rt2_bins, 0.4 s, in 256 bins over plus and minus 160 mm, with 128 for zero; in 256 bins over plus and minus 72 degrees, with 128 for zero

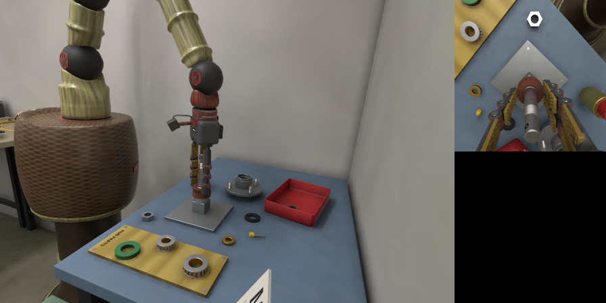R 479 -291 95, -1 2 -100, -39 92 2, 47. Base. Camera 522 -939 378, 3 96 -28, 100 -2 6

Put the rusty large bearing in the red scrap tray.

0 128 129 128 125 127 128 182 128 128 128
